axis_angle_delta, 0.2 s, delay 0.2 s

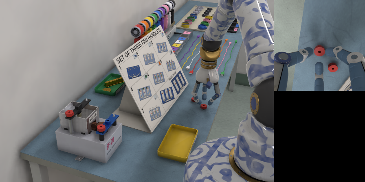R 386 -417 42, -1 0 -100, 100 -4 -1, 29, tips 0 -23 147, 19 11 146, -20 11 147. Base. Camera -33 666 714, 50 -72 -49, -82 -57 0

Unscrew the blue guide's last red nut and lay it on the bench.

position: 0.3 1.0 7.7; rotation: -0.01 -0.01 -1.00 25.4; gripper: 3.3; thumb: 0.0 -0.2 0.0; index: 0.2 0.1 0.0; middle: -0.1 0.0 0.0
base: 0.0 0.0 0.0
